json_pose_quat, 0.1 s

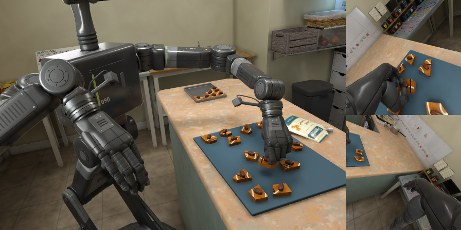R 402 -269 1132, 0 0 -100, 100 0 0, 96, tips 15 -12 123, 21 106 124, 4 106 125, -13 107 122, -28 104 102. L 571 146 961, 0 0 -100, -54 84 0, 3, tips 18 -33 107, 18 -57 109, 7 -44 70, -10 -40 62, -21 -40 55. Base. Camera 781 -538 1458, -58 69 -42, 79 60 -10
{"right": {"position": [0.402, -0.269, 1.132], "rotation": [0.002, -0.707, -0.707, 0.000], "gripper": 0.096, "thumb": [0.015, -0.012, 0.123], "index": [0.021, 0.106, 0.124], "middle": [0.004, 0.106, 0.125], "ring": [-0.013, 0.107, 0.122], "little": [-0.028, 0.104, 0.102]}, "left": {"position": [0.571, 0.146, 0.961], "rotation": [0.001, -0.280, 0.960, 0.000], "gripper": 0.003, "thumb": [0.018, -0.033, 0.107], "index": [0.018, -0.057, 0.109], "middle": [0.007, -0.044, 0.070], "ring": [-0.010, -0.040, 0.062], "little": [-0.021, -0.040, 0.055]}, "base": [0.000, 0.000, 0.000]}

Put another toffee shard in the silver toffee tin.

{"right": {"position": [0.401, -0.268, 1.132], "rotation": [0.001, -0.707, -0.707, 0.000]}, "left": {"position": [0.533, 0.202, 0.968], "rotation": [0.001, -0.375, 0.927, 0.000], "gripper": 0.000, "thumb": [0.018, -0.040, 0.103], "index": [0.020, -0.049, 0.104], "middle": [0.007, -0.044, 0.067], "ring": [-0.010, -0.040, 0.059], "little": [-0.021, -0.039, 0.054]}}
